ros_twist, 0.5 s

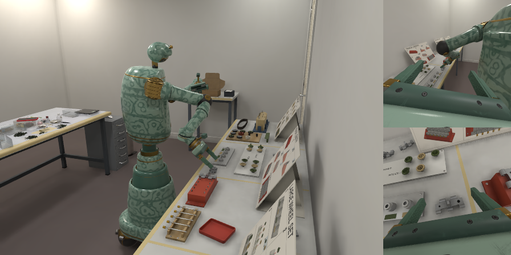R 363 -465 858, 69 -29 -67, -38 -92 1, 110. L 361 107 1157, -10 -99 -7, -96 11 -25, 110. Base. Camera 109 -1854 1469, 10 95 -28, 99 -10 -1

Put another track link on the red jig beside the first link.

right_twist: {linear: {x: -0.002, y: 0.001, z: -0.032}, angular: {x: 0.00, y: -0.02, z: 0.06}}
right_gripper: {position: 0.101}
left_twist: {linear: {x: 0.000, y: 0.000, z: 0.000}, angular: {x: 0.00, y: 0.00, z: 0.00}}
left_gripper: {position: 0.110}
cmd_vel: {linear: {x: 0.000, y: 0.000}, angular: {z: 0.000}}
